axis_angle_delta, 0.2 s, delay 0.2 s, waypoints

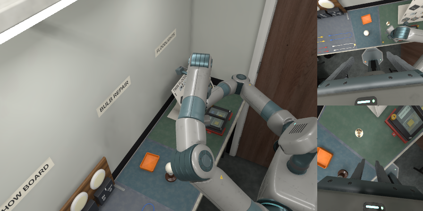R 527 -203 138, 0 0 -100, -84 -54 0, 39. L 461 -7 547, 0 0 -100, 0 -100 0, 128. Base. Camera 208 673 1329, 38 -60 -71, -87 -49 -6

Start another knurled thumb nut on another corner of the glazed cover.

right position: -2.5 14.7 1.0; rotation: 0.02 0.01 1.00 32.5
left position: 0.0 0.0 0.0; rotation: -0.60 -0.79 -0.09 0.1
base: 0.0 0.0 0.0
